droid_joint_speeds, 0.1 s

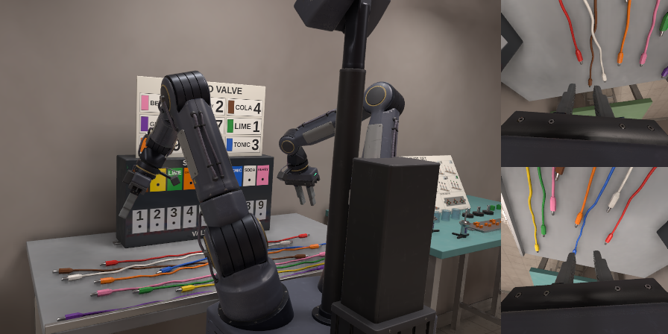R joints -11 16 1 106 -47 73 101, 422 -277 167, 5 -41 -91, 93 34 -10, 29. L joints -17 26 -16 92 -43 68 92, 498 319 160, 7 44 -90, -95 31 7, 29. Torso joints 501. Base. Camera -673 622 475, 85 -51 -14, -51 -86 5

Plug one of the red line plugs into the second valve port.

[0.00, 0.31, -0.20, 0.11, -0.18, -0.16, 0.91, 0.73, 0.05, 0.42, -0.23, -0.01, -0.14, -0.30, 0.78, 0.74, 0.001, 0.000, 0.000, 0.00]
